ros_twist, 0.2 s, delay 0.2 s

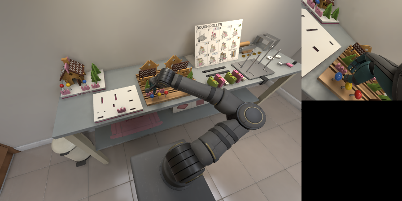R 456 -24 963, 3 1 -100, 100 -1 3, 16, tips 13 25 104, 18 54 105, 4 54 105. Base. Head -18 52. Camera 11 135 1472, 59 -19 -79, -31 -95 0

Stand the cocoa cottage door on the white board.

twist: {linear: {x: 0.037, y: -0.237, z: -0.003}, angular: {x: 0.00, y: 0.03, z: 0.00}}
gripper: {position: 0.016}
thumb: {thumb_x: 0.000, thumb_y: 0.000, thumb_z: 0.000}
index: {index_x: 0.000, index_y: 0.000, index_z: 0.000}
middle: {middle_x: 0.000, middle_y: 0.000, middle_z: 0.000}
cmd_vel: {linear: {x: 0.000, y: 0.000}, angular: {z: 0.00}}
head: {pan: 0.00, tilt: 0.00}
